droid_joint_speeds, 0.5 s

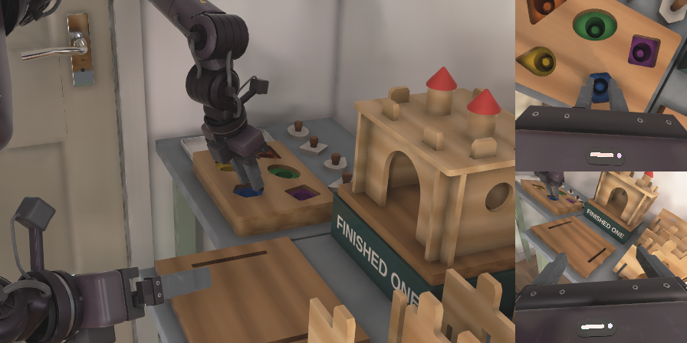R joints 11 86 -47 137 -1 8 -150, 391 -86 188, 44 85 -30, 85 -30 43, 110. L joints -46 94 24 123 -68 -33 -2, 369 431 58, 23 32 -92, 81 -59 0, 23. Torso joints 721. Base. Camera 631 -692 629, -20 88 -43, 97 22 1

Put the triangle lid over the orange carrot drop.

[0.00, 0.00, 0.00, 0.00, 0.00, 0.00, 0.00, 0.00, -0.11, 0.35, 0.02, -0.60, 0.40, 0.41, -0.44, 0.67, 0.000, 0.000, 0.000, 0.000]
